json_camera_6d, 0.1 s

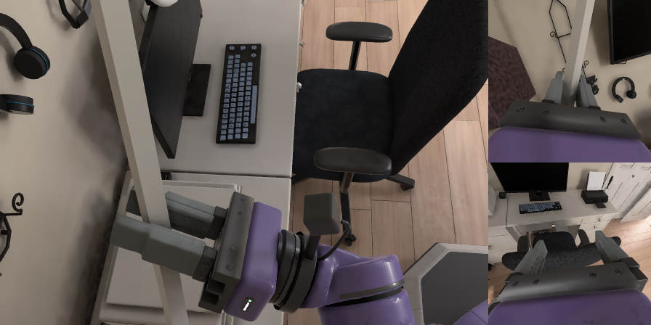R 651 -424 1033, -74 -13 66, 26 -96 11, 94. L -92 46 372, -93 -34 -10, 13 -58 80, 28. Camera 2007, -10 -44 -89
{"right": {"position": [0.651, -0.424, 1.033], "rotation": [-0.622, -0.258, -0.739, 0.264, -0.958, 0.112], "gripper": 0.094}, "left": {"position": [-0.092, 0.046, 0.372], "rotation": [0.332, -0.735, -0.591, 0.134, -0.583, 0.801], "gripper": 0.028}}

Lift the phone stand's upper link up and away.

{"right": {"position": [0.653, -0.423, 1.032], "rotation": [-0.620, -0.258, -0.741, 0.265, -0.958, 0.112], "gripper": 0.094}, "left": {"position": [-0.089, 0.045, 0.371], "rotation": [0.331, -0.736, -0.591, 0.134, -0.583, 0.801], "gripper": 0.054}}
